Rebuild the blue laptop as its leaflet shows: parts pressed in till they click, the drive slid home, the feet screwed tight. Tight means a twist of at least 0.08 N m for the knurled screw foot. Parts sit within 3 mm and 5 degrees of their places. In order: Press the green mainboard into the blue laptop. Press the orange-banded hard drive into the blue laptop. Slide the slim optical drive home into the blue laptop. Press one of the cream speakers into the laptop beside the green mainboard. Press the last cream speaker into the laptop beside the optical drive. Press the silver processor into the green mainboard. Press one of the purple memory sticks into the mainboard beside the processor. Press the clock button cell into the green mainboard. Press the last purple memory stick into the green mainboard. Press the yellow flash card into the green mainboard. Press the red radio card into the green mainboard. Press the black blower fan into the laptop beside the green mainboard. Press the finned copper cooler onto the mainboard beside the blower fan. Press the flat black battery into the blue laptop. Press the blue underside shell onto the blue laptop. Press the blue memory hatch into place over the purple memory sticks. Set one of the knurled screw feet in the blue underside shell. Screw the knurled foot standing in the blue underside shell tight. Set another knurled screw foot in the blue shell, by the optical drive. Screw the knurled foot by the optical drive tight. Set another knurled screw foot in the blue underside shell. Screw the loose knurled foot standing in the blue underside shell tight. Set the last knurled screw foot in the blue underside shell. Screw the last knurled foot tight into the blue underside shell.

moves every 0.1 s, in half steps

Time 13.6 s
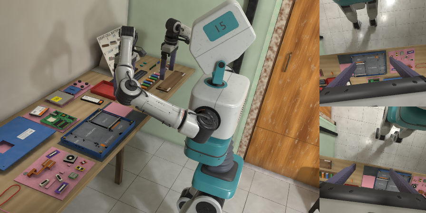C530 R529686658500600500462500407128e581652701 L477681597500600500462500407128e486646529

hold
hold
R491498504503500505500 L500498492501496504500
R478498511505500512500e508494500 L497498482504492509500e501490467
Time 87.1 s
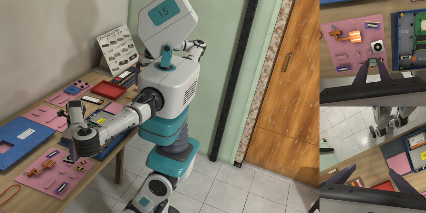C530 R505728709500600500416500446128e576671730 L430754558500600500538500593034e453676487

L491498622
L493500623502502501500
L493500623504502501500
L493500623504504501500e443506609
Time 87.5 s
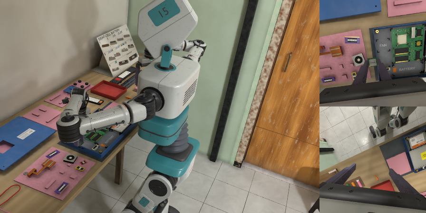C530 R505728709500600500416500446128e576671730 L428753585500600500539500592034e434680510

L493500618
L492500612502502501500
L494502598502502501500
L494504583
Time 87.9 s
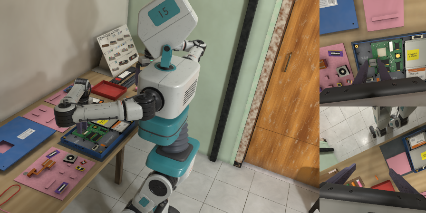C530 R505728709500600500416500446128e576671730 L427754609500600500541500591034e426681534

L495510563501502502500
L496518545
L496524522
L498522506
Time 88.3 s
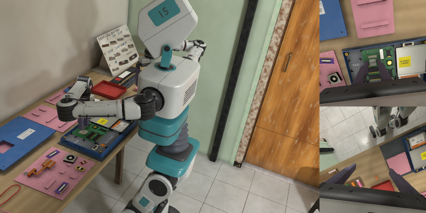C530 R505728709500600500416500446128e576671730 L426757619500600500542500591034e426683545

L500512500
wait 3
L500500500
hold
hold
L500504500
